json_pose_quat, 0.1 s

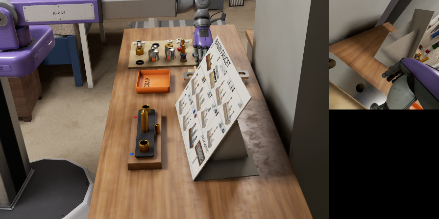R 804 42 88, 0 0 -100, 13 -99 0, 62, tips 15 9 122, 21 86 123, 4 87 123, -12 87 119, -28 88 105. Camera 832 -1480 824, -11 84 -53, 99 11 -4
{"arm": {"position": [0.804, 0.042, 0.088], "rotation": [0.001, 0.998, 0.063, 0.000], "gripper": 0.062, "thumb": [0.015, 0.009, 0.122], "index": [0.021, 0.086, 0.123], "middle": [0.004, 0.087, 0.123], "ring": [-0.012, 0.087, 0.119], "little": [-0.028, 0.088, 0.105]}}

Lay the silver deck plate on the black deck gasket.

{"arm": {"position": [0.809, 0.047, 0.065], "rotation": [0.000, 0.999, 0.052, 0.001], "middle": [0.004, 0.087, 0.122], "little": [-0.028, 0.087, 0.105]}}
